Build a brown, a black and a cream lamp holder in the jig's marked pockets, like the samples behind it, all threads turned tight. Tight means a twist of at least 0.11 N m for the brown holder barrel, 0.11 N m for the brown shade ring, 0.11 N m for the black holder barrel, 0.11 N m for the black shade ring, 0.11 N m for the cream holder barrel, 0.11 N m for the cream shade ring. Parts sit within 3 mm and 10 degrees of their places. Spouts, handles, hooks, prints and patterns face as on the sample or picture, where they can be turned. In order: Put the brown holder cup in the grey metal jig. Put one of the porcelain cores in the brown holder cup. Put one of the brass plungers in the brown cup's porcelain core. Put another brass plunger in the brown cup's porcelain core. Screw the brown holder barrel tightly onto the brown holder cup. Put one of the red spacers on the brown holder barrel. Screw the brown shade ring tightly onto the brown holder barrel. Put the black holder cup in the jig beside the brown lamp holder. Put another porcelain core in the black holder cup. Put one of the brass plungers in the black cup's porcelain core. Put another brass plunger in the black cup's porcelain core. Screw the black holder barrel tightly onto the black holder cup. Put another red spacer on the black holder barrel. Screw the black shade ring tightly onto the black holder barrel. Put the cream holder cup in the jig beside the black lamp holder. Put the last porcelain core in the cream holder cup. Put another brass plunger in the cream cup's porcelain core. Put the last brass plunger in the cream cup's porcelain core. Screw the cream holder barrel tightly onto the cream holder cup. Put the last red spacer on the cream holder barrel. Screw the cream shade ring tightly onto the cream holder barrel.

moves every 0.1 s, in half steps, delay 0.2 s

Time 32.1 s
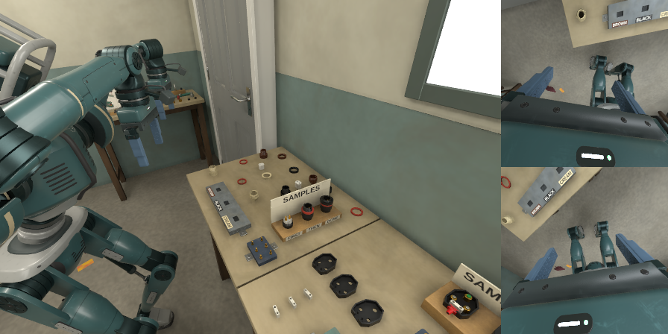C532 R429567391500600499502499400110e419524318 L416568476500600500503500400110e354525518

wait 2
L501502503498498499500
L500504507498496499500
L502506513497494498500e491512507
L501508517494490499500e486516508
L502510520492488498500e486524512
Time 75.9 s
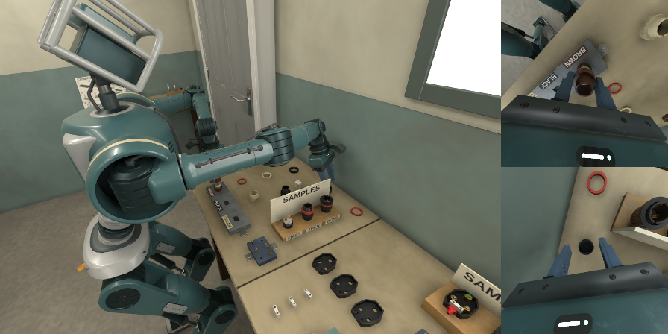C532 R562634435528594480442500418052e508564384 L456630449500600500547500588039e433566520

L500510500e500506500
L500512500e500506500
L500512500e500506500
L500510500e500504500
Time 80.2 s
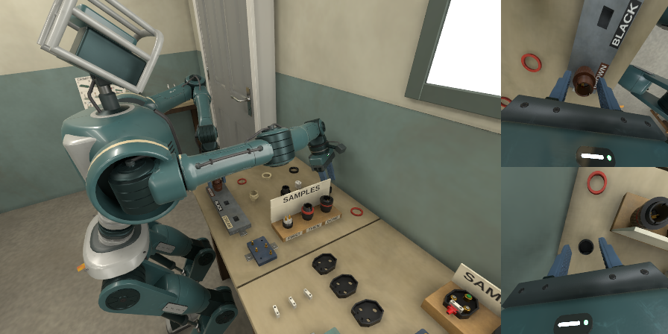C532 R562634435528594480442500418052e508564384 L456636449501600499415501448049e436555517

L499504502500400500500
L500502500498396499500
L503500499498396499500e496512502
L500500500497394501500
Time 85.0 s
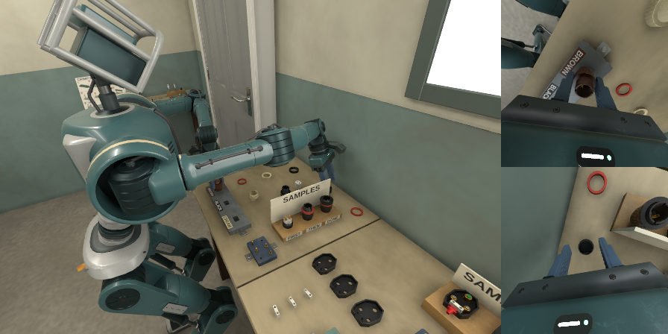C532 R562634435528594480442500418052e508564384 L455637449501600499568500573039e432570520

L502502501502606501500
L502502501502608501500
L500502500501606498500e505478499
L500502500501606498500
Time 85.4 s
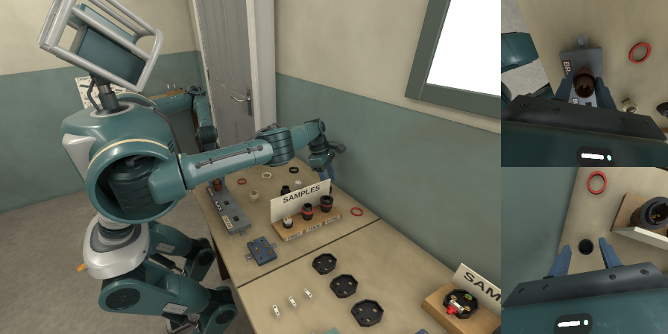C532 R562634435528594480442500418052e508564384 L455637449501600499600499500039e433567520

L500502500502606501500
L502502501502606501500
L500502500500606500500
L500502500501606498500e506480494
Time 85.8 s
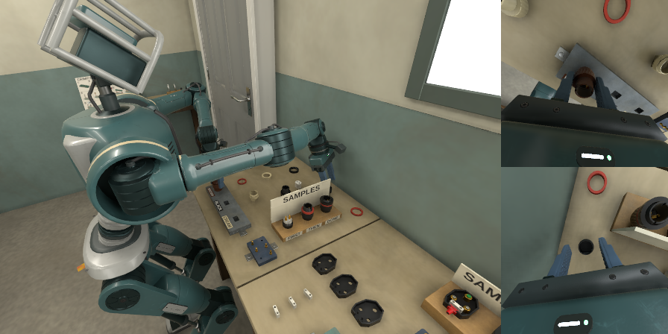C532 R562634435528594480442500418052e508564384 L455637449501600499569499428039e434563519

L500502500501606498500
L500502500502606501500
L500502500502608501500
L499502502502608501500
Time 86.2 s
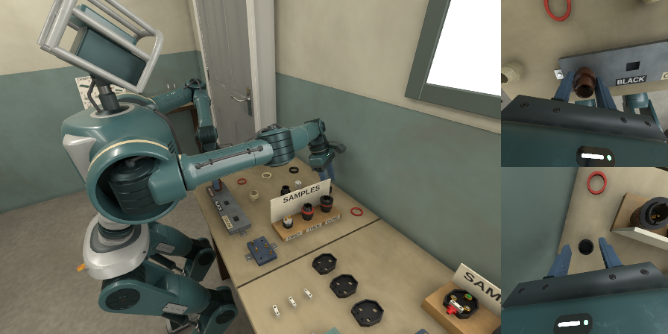C532 R562634435528594480442500418052e508564384 L455637449501600499495499400039e435559518

L499502502500606500500e503482495
L499502502500602500500
L499502502502570501500
L499502502502528501500
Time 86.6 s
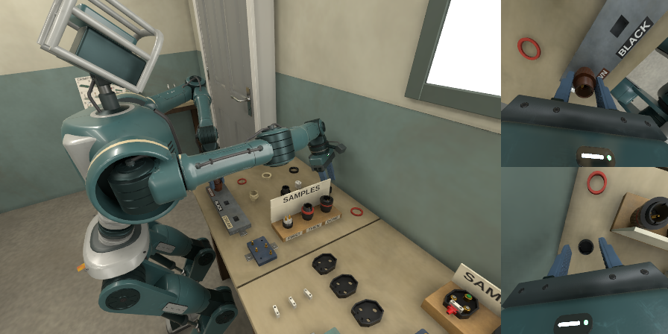C532 R562634435528594480442500418052e508564384 L456637449501600499424500435039e436556518

hold
hold
L499502502500500500510
L499502502500498500509
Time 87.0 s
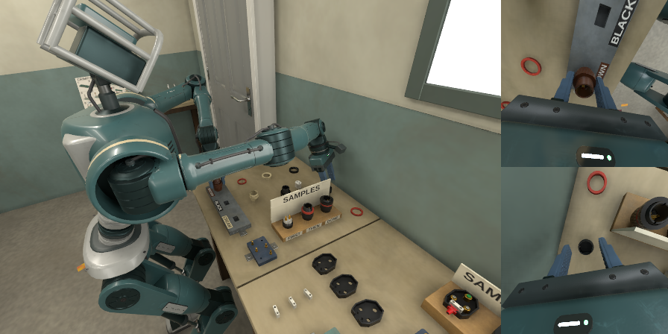C532 R562634435528594480442500418052e508564384 L456637449501600499412501453039e436555517

hold
hold
L501500498500484500500
L500500500500442500500
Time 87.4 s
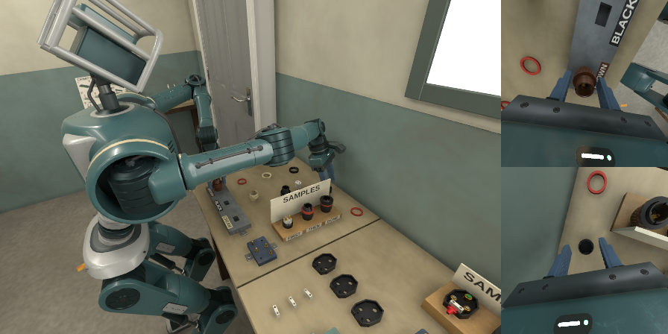C532 R562634435528594480442500418052e508564384 L455637449501600499412501453048e436555517

L500500500500408500500
L500500500500396500500
L500500500500394500500e498508503
L500500500498394499500
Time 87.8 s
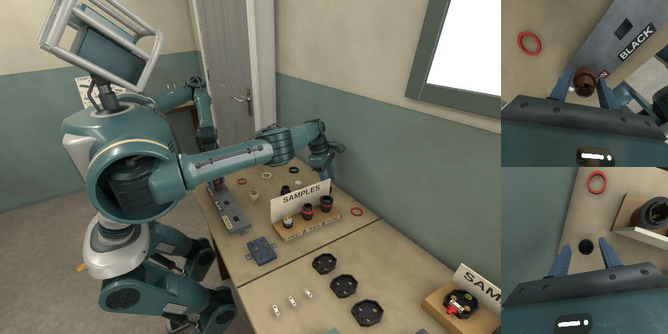C532 R562634435528594480442500418052e508564384 L455637449501600499445500417048e436557518

L501500498498394499500
L500500500499392502500
L500500500499394502500
L500500500500394500500
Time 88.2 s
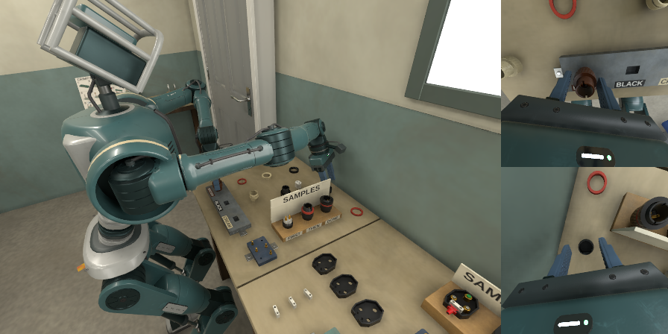C532 R562634435528594480442500418052e508564384 L455637449501600499523499403048e435560519

L500500500500394500500e498512503
L501500498498394499500
L500500500498394499500
L500500500500392500500
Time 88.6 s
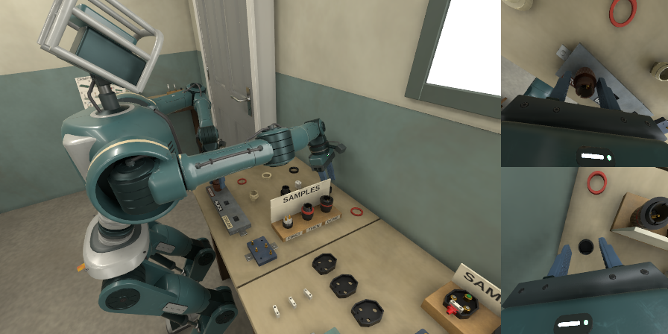C532 R562634435528594480442500418052e508564384 L455637449500600499586499450048e434564519

L500500500500392500500e497512501
L501500498500394500500
L500500500498394499500
L500500500498394499500e495516501
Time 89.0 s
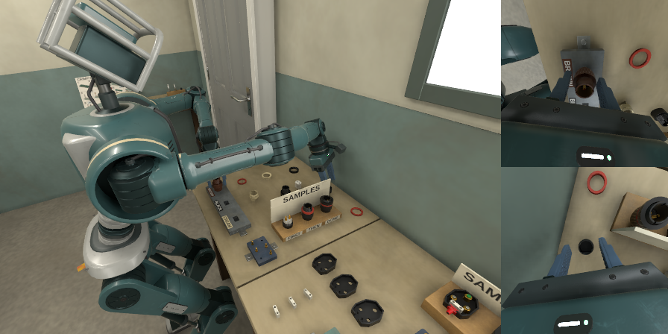C532 R562634435528594480442500418052e508564384 L455637449501600499596500529048e433567520

L500500500500394500500
L498500499499394502500
L500500500498394499500e496516500
L500500500500392500500
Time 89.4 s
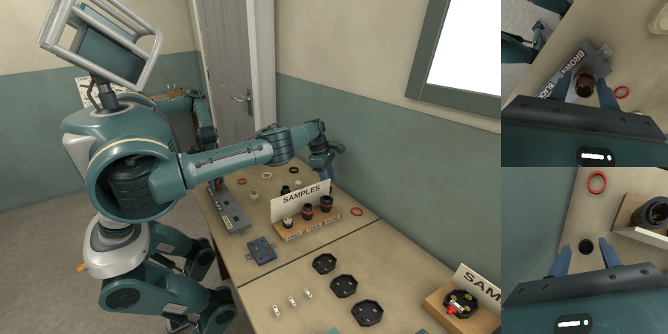C532 R562634435528594480442500418052e508564384 L455637449501600499545501589048e432571520

L501500498500394500500
L500500500500394500500e497516501
L500500500498394499500
L500500500497392501500
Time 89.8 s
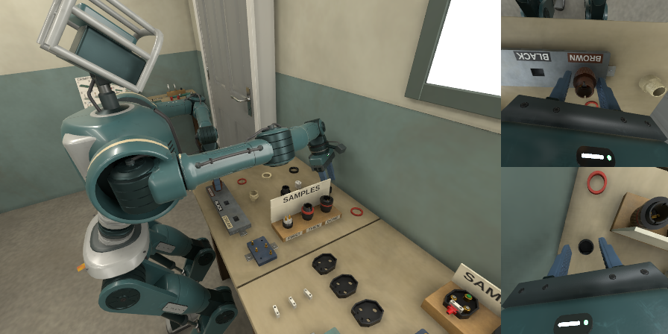C532 R562634435528594480442500418052e508564384 L455637449501600499466501594048e431575520

L500500500499394502500e498514499
L500500500500394500500
L500500500500410500500
L500500500500452500500
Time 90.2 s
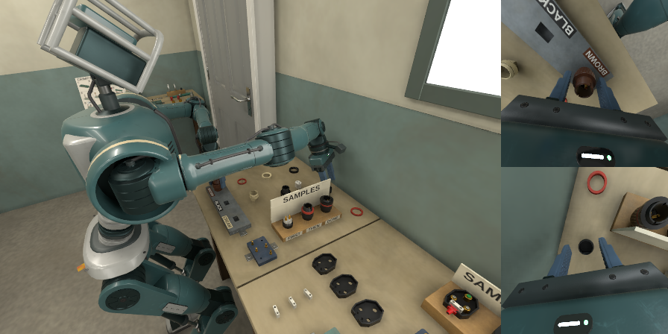C532 R562634435528594480442500418052e508564384 L455637449501600499408501540048e430579520

hold
hold
L500500500500500500486
hold
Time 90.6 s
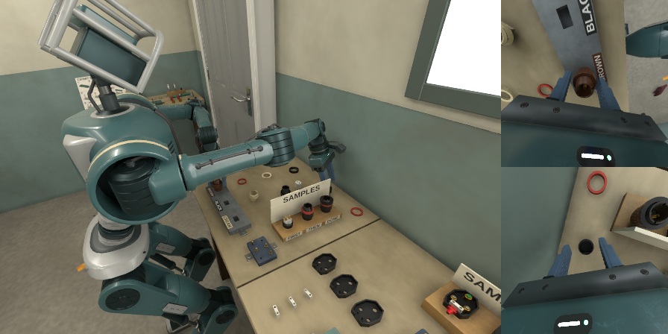C532 R562634435528594480442500418052e508564384 L455637449501600500400501509048e430581520

hold
hold
L500500500500518500500
L500500500500558500500
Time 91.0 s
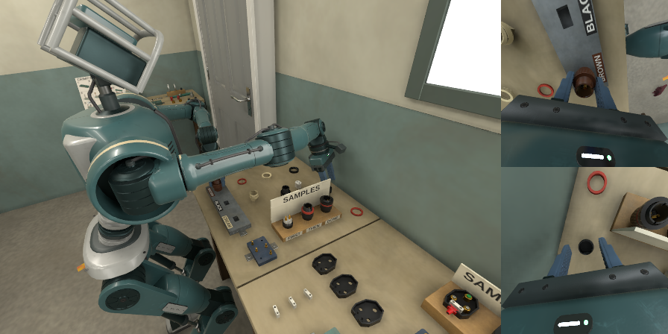C532 R562634435528594480442500418052e508564384 L455637449501600500400501509039e430581520

L500500500500592500500
L500500500500604500500e503478502
L500500500502606501500
L500502500503608499500
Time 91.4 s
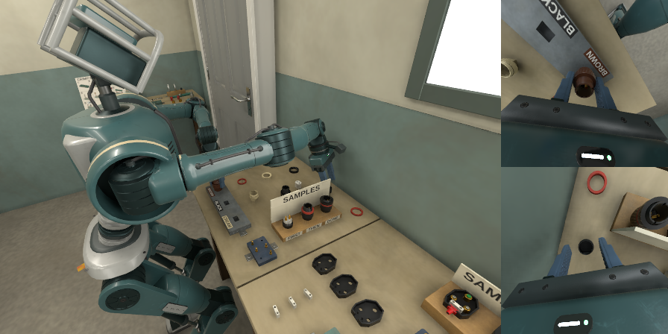C532 R562634435528594480442500418052e508564384 L455637449501600499417502556039e430579520

L500502500501608498500e504480500
L500502500500606500500
L500502500500606500500
L500502500500606500500
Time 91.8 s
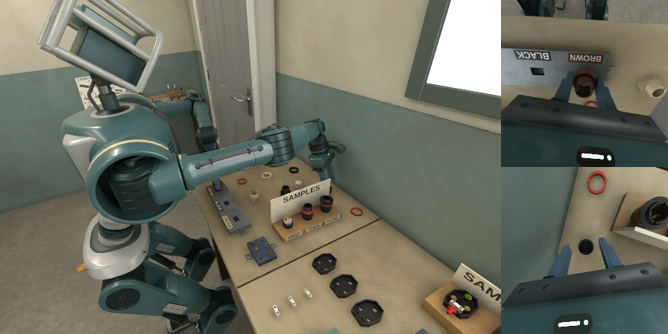C532 R562634435528594480442500418052e508564384 L455637449501600499484501599039e431574520

L500502500501606498500e504478500
L500502500501606498500
L500502500502606501500
L500502500502606501500
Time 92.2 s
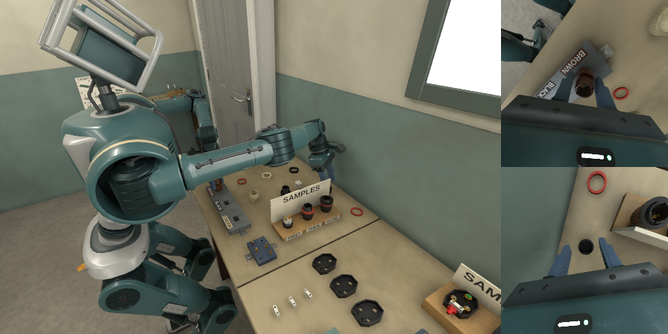C532 R562634435528594480442500418052e508564384 L455637449501600498560500580039e432570520

L500502500501606498500
L500502500501606498500e504478500
L500502500502606501500
L500502500502606501500
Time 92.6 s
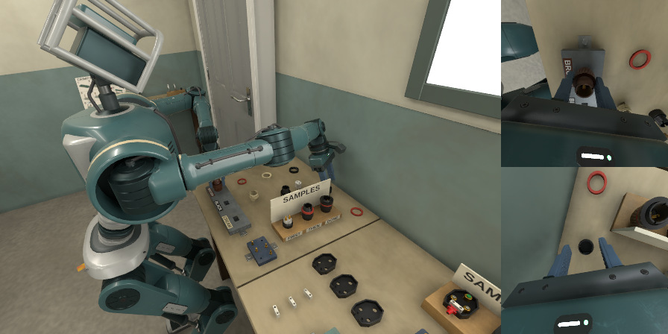C532 R562634435528594480442500418052e508564384 L455637449501600499599499511039e433567520

L500502500500606500500
L499502502500608500500
L500502500500608500500e505482496
L500502500502606501500
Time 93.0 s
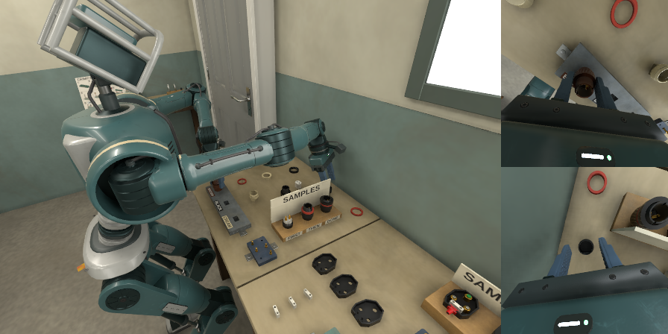C532 R562634435528594480442500418052e508564384 L455637449501600499577499436039e434564519

L500502500502606501500
L499502502500608500500
L499502502500606500500e503486495
L499502502500606500500
